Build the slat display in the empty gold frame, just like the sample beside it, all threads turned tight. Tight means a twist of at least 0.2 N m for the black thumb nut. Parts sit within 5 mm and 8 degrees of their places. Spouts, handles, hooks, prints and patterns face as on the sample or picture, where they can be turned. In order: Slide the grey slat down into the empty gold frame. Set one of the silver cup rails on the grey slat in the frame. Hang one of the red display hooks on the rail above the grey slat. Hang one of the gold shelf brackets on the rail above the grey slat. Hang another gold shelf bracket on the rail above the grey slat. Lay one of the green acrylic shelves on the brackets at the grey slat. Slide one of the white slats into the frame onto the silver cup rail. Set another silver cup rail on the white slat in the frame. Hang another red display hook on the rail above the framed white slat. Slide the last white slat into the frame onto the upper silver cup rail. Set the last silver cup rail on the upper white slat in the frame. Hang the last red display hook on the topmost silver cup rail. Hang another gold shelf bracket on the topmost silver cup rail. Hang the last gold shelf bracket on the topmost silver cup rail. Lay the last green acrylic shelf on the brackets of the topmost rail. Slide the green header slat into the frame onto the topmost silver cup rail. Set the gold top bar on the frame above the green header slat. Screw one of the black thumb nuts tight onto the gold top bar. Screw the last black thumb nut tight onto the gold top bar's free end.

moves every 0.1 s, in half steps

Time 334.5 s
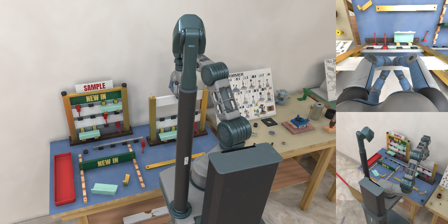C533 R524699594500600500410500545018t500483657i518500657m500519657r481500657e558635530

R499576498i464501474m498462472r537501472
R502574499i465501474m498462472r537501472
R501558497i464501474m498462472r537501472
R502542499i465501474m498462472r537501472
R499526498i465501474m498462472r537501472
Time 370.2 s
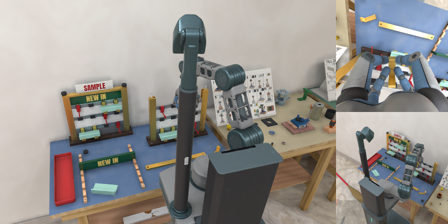C533 R532708570499600502403499526024t500477656i523500656m500520656r480500655e569627507

R537510567503536501500i478497488m502485492r515497492
R528510553503526501500i478497488m502485493r515496493
R518508536502516499500i478497488m502485493r515496493
R510506520502508499500i478496488m502486493r514496493
R504502510502504499500i478496487m502486492r514496492
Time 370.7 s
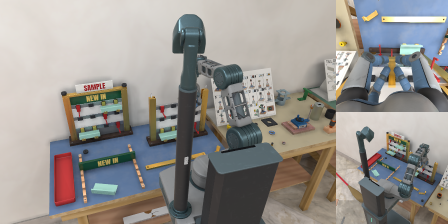C533 R537710580500600503410498543024t500477656i523500656m500520656r481500656e569631515

Ri478496487m502486492r514496492
Ri478496488m503486493r514496493
Ri478496488m503486493r514496493
Ri478496488m503486493r514496493
R500500500i478496488m503486493r514496493
Ri478496488m503486493r514496493
Ri478496488m503486493r514496493
R500500500501500502500i478496488m503486493r514496493
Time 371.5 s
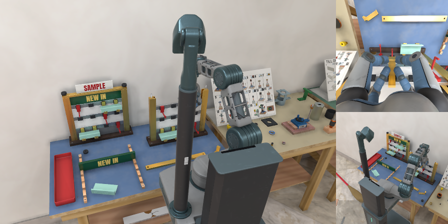C533 R537710580500600503410498543024t500477656i523500656m500520656r481500656e569631515

R500504500504500502500i478496488m503487494r514496493
R499508503506500501500i477496488m503487494r514495493
R498508504506500501500i477496488m503487494r514495493
R499508506i477496488m503487494r514495493
R499508503i477496488m503487494r513495493
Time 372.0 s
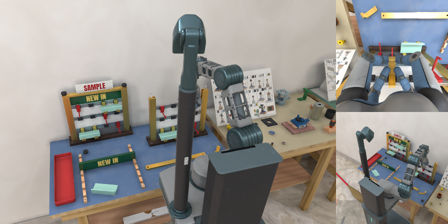C533 R537712581498600507410496543024t500477656i523500656m500520656r481500656e570631514

R500508500i477495487m503487493r513495493
R499510498503500501500i477495487m503487493r513495493
R500512500504500502500i477495487m503487493r513495493
R500512500506500501500i477495487m503487493r513495493
R500512500506500501500i477495487m503488493r513495493
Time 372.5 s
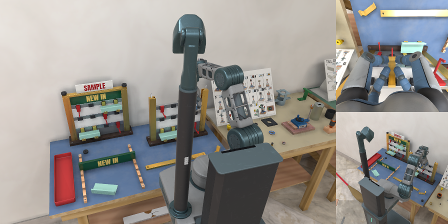C533 R537715581498600509410494543024t500477656i523500656m500520656r480500656e570631513

R501510497504500502500i477495487m503488494r513495493
R502508499504500502500i477495487m503488494r513495493
R500506500i477495487m503488494r513495493
Ri477495487m503488494r513495493
Rt501513493i477495487m503488494r513495493
Ri477495487m503488494r513494493
Rt500510495i482497491m503491496r510497495
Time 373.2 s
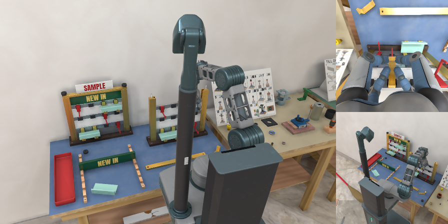C533 R537717581497599512410492543024t500477656i523500656m500520655r481500655e570631512

Rt500503499i494499498m501497499r503499499
Rt500499500i501500500m500501500r499500500
Rt500497500i503500500m500503500r497500500
Rt500496500i504500499m500506500r494500500
Rt500493500i507500500m500511501r488500501
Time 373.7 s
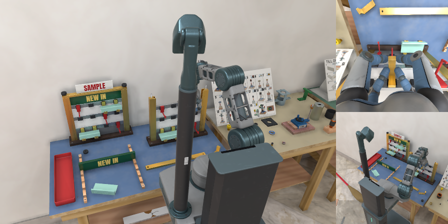C533 R537717581496599512410492543030t500474656i527500656m500522655r478500655e570631512

Rt500492501i509500501m500510502r489500502
Rt500495501i505500501
Rt500499501i501500501
hold
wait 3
R502486496
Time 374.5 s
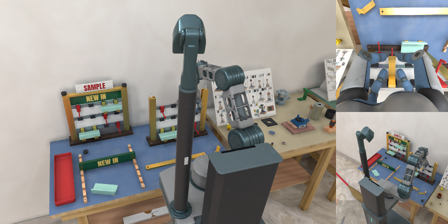C533 R537717581497599512410492543045t500468657i532500657m500532657r468500657e570631512

R509472492
R533468482500502500500
R558476473500506500500
R569498459497518499500t500504499i494500498m500494498r506500498e534488453
R566526451496530500500t500502500i498500500m500498500r502500500e530496453
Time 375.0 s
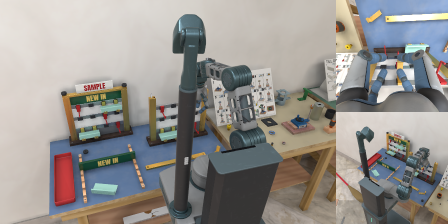C533 R548711575497599512413492549044t500468657i532500657m500531657r468500657e576627504

R557558448496544500500t500505498i492500497m500491497r509500497
R550584448497554502500t500499501i502500501m500501501r499500501
R546596450498560501500t500505499i493500498m500493498r507500498
R548598453497560499500t500497501i503500501m500503501r497500501
R548598456497558499500t500499500i502500501m500503501r497500501
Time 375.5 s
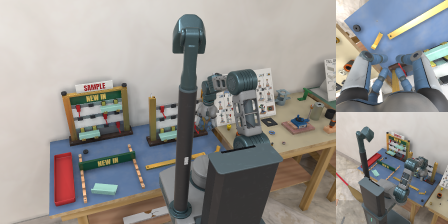C533 R562733562502600509446493584034t500473656i526500656m500525656r474500656e579628498

R546594460500556500500t500497501i504500502e500526507
R541582465500550500500e501528509
R535568469500542500500
R527556479500534500500
R520544483500526500500
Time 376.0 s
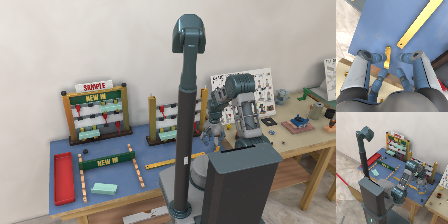C533 R572754553505600507486494599041t500470657i530500658m500529657r470500657e580635501

R514528489502518499500
R509516492500510500500
R504508495500504500500
hold
R500500500
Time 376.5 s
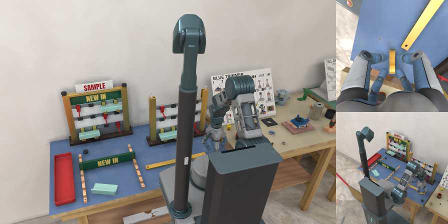C533 R574758551506600507496493600041t500470657i530500658m500529657r470500657e580636503

hold
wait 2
R500510500
R500522500
R500532500
R500538500
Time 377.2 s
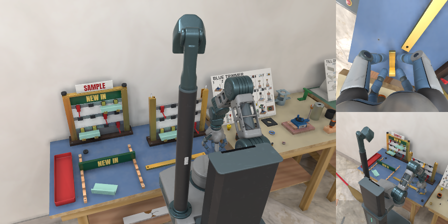C533 R574762551506600507496493600041t500470657i530500658m500529657r470500657e579639505

R500538500
R500534500
R500526500e497520507
R500516500
R500508500
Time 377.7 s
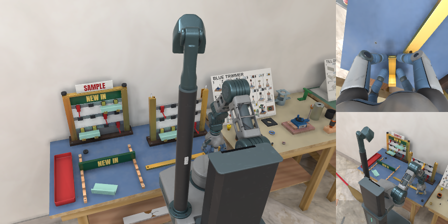C533 R574770551506600507496493600041t500470657i530500658m500529657r470500657e578644509

hold
hold
R500502500t500506500i494500500m500495500r505500500
Rt500504499i496500499m500497499r503500499
Rt500508497i487500495m500487495r513500495
Rt500513494i478500490m500479491r521500491
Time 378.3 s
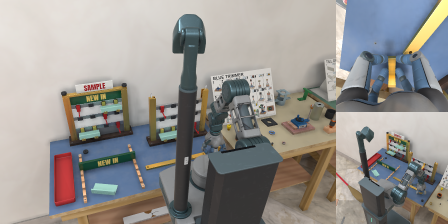C533 R574770551506600507495493600032t500474657i526500657m500525656r474500656e578644509

Rt500515494i477500489m500478490r522500490
Rm500484492r516500492
Ri481500491
Rt500512494m500483491
hold
R500498500
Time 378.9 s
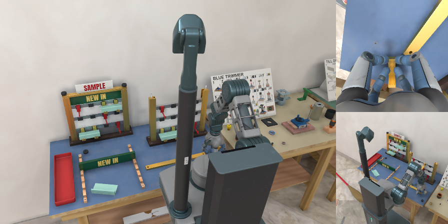C533 R574770551506600507495493600024t500476656i523500656m500520655r480500654e578644509

R500484500500498500500
R498466504500496500500
R495438515500486500500
R492414524498476501500
R487402532498468501500
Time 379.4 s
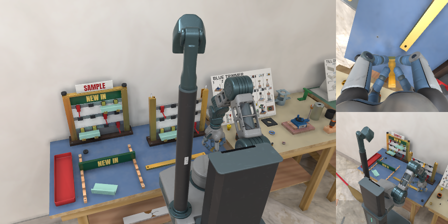C533 R573758554505600507486493599024t500476656i523500656m500520655r480500654e580637504

R484400534497464499500
R481402533497462499500
R480408532498462501500e506480480
R479416530498462501500t500511495m500482490r517500491
R478422528500462500500
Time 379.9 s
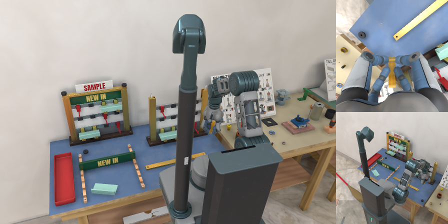C533 R568733562502600507453495588024t500476656i523500656m500520655r480500654e582629498

R474428530500462500500
R472432531500462500500
R472438534500462500500
R471446540500462500500
R470456550500464500500
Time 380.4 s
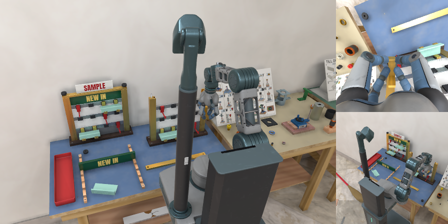C533 R561715571499600508425494566024t500476656i523500656m500520655r480500654e581627500

R471466556500466500500
R474480556500470500500
R478492552500476500500
R486498537502484499500t500511496i482500492m500481489
R490500522503492501500
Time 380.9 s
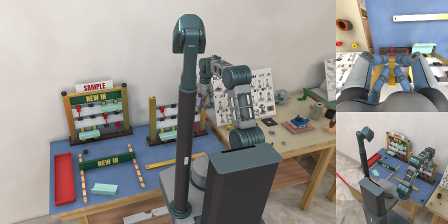C533 R555710584497600507412495546024t500476656i523500656m500520655r480500654e577630512

R495500510
hold
R499500503500500500500
hold
hold
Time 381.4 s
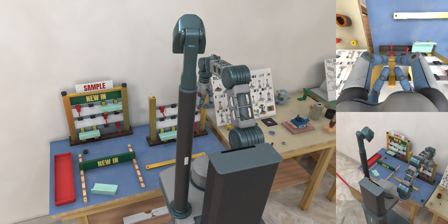C533 R554710586497600508410494544025t500476656i523500656m500520655r480500655e577630513

hold
R501504502e501510502
R500508504
R499508506
R497508507
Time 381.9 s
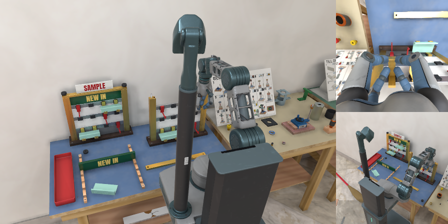C533 R554712587497600507411494544025t500476656i523500656m500520655r480500655e577632514

R498508504
R500508500503498501500t500511495m500480488r518500490
R499510498
R500512500503500501500
R500514500504500502500
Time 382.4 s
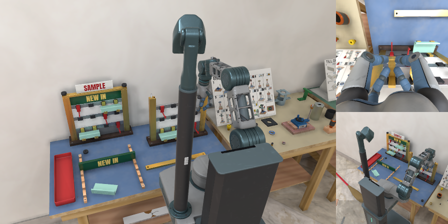C533 R554714587497600509410493544025t500476656i523500656m500520654r480500654e577632514

R500512500506500501500
R499510498506500501500
R500508500
hold
R500502500
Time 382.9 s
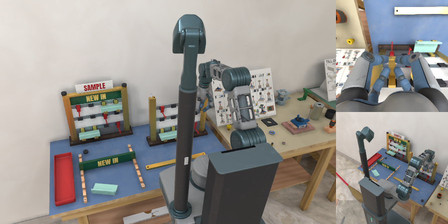C533 R554717587496599512410491543025t500476656i523500656m500520654r480500654e577632513

Ri483499492m500480487
hold
Rt500508497i487499494m500484491r514500493
Rt500503499i496500498m500494497r505500498
R501500497t500499500i501500500m500501500r499500500
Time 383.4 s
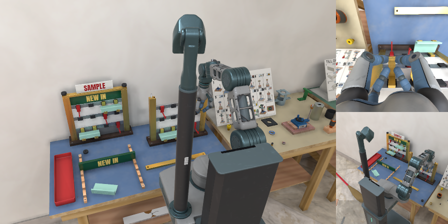C533 R554717587496599512410491543025t500475657i524500657m500520654r480500655e577632513

Rt500497500i503500500m500503500r497500500
R502500496t500495500i504500500m500506501r494500501
Rt500493500i507500500m500509502r491500502
R501500497t500493500i508500500m500509502r492500502
Rt500497501i505500501m500507502r493500502
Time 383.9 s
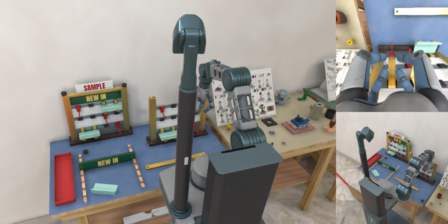C533 R554717586496599512410491543040t500468657i530500657m500527656r472500656e578632512

hold
R500496500m500503501
R501484494
R501470487
R496464460500504500500
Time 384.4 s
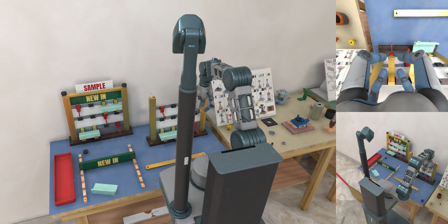C533 R554713584496599512410491544046t500467658i533500658m500532657r468500657e578630510

R485466434498506501500t500506500i494500500m500495500r505500500
R464484416497508499500t500505500i489500500m500490500r509500500
R445506412496508500500t500505500i495500500r504500500
R432522415496508500500t500505500i494500500m500496500r504500500
R429528417496508500500t500503500i499500500r501500500
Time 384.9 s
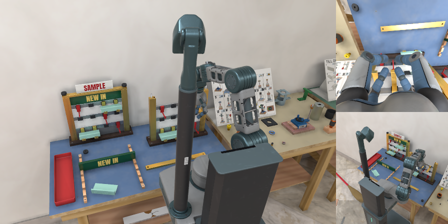C533 R543712564496599511414491550031t500473658i525500658m500523657r474500657e577624496

R427532421496508500500t500505498i492500497m500495498r507500498e479500473
R426536424496508500500t500503500i498500500m500499500r503500500e475504478
R426536424496508500500t500506498i491500497m500492497r508500497e474500488
R425536426496508500500t500510496i485500493m500485493r514500493e475492502
R425536426496508500500t500502499i497500499m500497499r503500499e472490513
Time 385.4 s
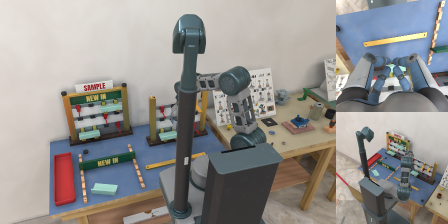C533 R523721544497600508418493556016t500481656i516500655m500517655r483500655e570624492

R427536425497508499500t500496502i506500503m500505503r495500503e466492517
R426536424497508499500e458496517
R426536424496508500500i507500503m500507503e451500519
R426536424496510500500e444502521
R425536426497510502500e438506518
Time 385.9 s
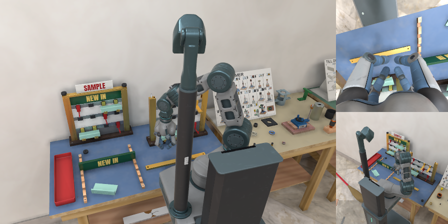C533 R502732521498600506423495564025t500478657i522500658m500522657r478500657e558623497

R425536426496508500500e430510513
R425536426496508500500e423514508
R422536428498508501500e418518502
R419536431497508499500
R415534435496508500500
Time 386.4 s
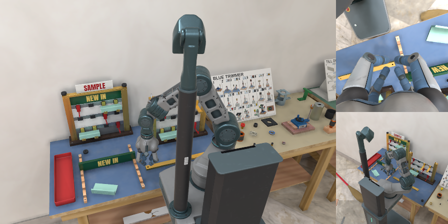C533 R481742502500600503428497570026t500478657i522500658m500522657r478500657e537627498

R412534439497508502500
R411534445498506501500
R408532447498506501500
R404532452498506501500
R402532457497506502500
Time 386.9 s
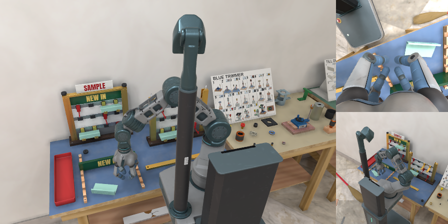C533 R456751488500600502433499574026t500478657i522500658m500522657r478500657e513638495

R403530462496506500500
R406528467498506501500e423554487
R420522474498504501500e437548490
R436518481e451536493
R456512490499502503500e471524495
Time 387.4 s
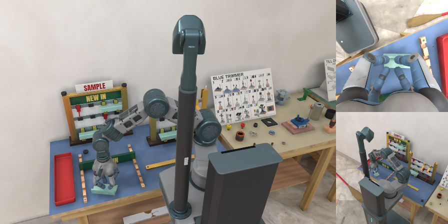C533 R435757480501600500436501577026t500478657i522500658m500522657r478500657e494651492

R473506495
R489502497
R496502500
R498500501
hold
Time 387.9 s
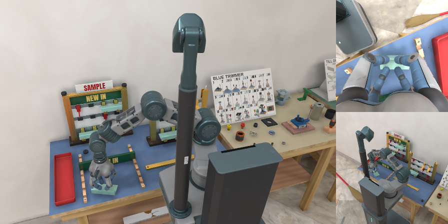C533 R432758480500600500436500577026t500478657i522500658m500522657r478500657e491653491

hold
hold
R500514500
R500530500500502500500
R500540500
R500542500
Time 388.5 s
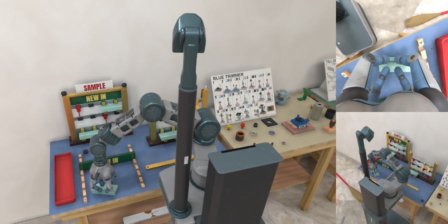C533 R432763480500600500437500578026t500478657i522500658m500522657r478500657e490655491

R500534500
R500524500
hold
R501504502
hold
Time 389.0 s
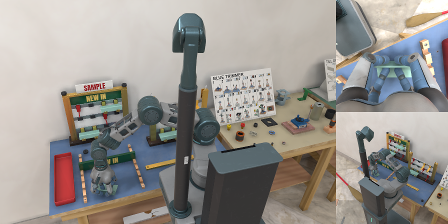C533 R432768480500600500437500578026t500478657i522500658m500522657r478500657e488658491

Rt500505500i495500500m500495500r505500500
hold
Rt500505500i495500500r505500500
Rt500505500i495500500m500495500r505500500
Rt500505500i495500500m500495500r505500500
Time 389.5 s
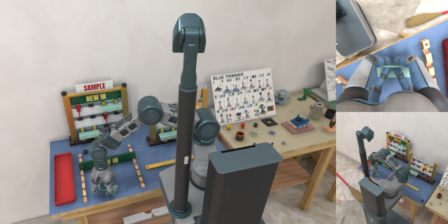C533 R432769480500600500437500578016t500483658i517500658m500518657r482500658e488659491

Rt500505500i494500500m500495500r505500500
Rt500503498i495500497m500496497r505500497
Rt500508495i487500492m500487493r514500492
Rt500513491i479500486m500479487r521500486
Rt500514491i478500486m500478487r522500486
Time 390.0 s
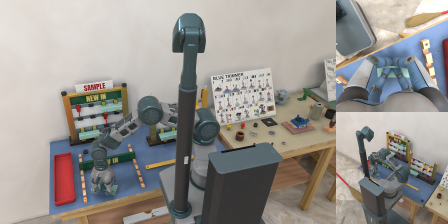C533 R432769480500600500437500578009t500486657i514500657m500515657r486500657e488659491

Rt500513492i479500487r521500487
Rt500513493i480500488m500480488
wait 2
R500484500
R504468502500498500500
R521460515500496500500
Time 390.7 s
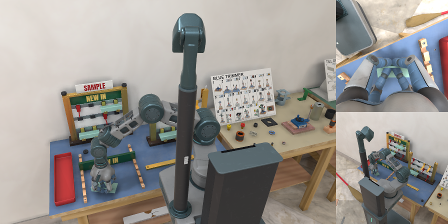C533 R433764481500600500436500577009t500487656i513500657m500514656r486500657e489656491

R542458530502494499500
R567450547503492501500
R585444560503490501500
R594440566502488499500e594438529
R595440568502488499500e599446525
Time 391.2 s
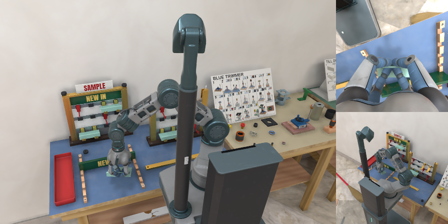C533 R450752493499600502430498572009t500487656i513500657m500514656r486500657e508642497

R595442568502488499500
R596442567504488500500
R595442568503488498500
R595442568503488498500
R596442570503488498500
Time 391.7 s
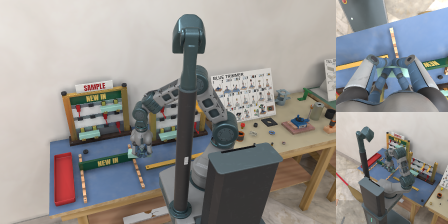C533 R475736511498600504423496564009t500487656i513500657m500514656r486500657e535628501

R596442570503488498500
R595442568503488498500
R595442568502490499500
R596442570502490499500
R595444573503488498500
